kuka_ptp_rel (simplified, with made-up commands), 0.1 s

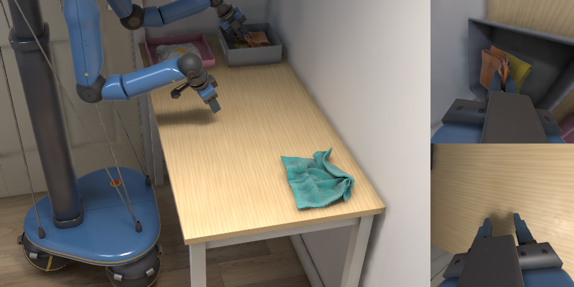R joints 13 -10 120 24 -92 -23, 441 -203 71, 37 33 -87, 31 -92 -23, 50. L joints 2 19 85 2 -67 -93, 682 234 82, 60 -1 -80, -80 1 -60, 12. Torso joints 667. Base. Camera 103 -1772 1093, 17 78 -60, 98 -22 0

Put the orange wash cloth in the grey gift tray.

L: PTP_REL {A1 -0.01, A2 -0.12, A3 0.28, A4 -0.06, A5 -0.20, A6 0.00}
L: GRIP(9.3)
